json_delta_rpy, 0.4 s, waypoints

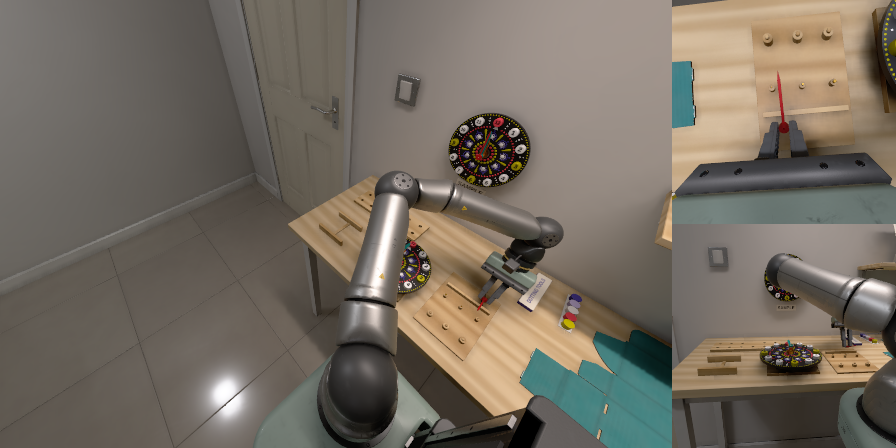R -33 -443 35, 0 39 -92, 100 2 0, 14. Base. Camera -7 97 672, 53 -46 -72, -66 -76 0

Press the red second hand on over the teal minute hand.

{"arm": {"position": {"x": 30.9, "y": 12.2, "z": 54.7}, "rotation": {"roll": -3.9, "pitch": -7.6, "yaw": 20.9}, "grip": 0.00}}
